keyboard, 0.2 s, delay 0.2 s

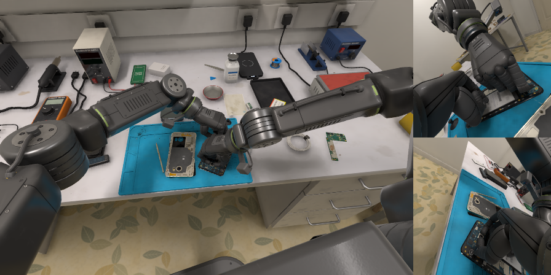R 16 489 282, -2 100 -5, -92 0 39, 2, tips 14 29 90, 15 49 92, 5 37 54, -8 36 48, -18 35 44. L 36 475 351, 25 96 -16, -94 28 22, 0, tips 17 -37 67, 14 -40 105, 5 -36 62, -8 -34 55, -18 -32 50. Base. Head -17 52. Camera 493, 0 79 61, 100 0 0

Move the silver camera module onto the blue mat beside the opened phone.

R> r1 x2
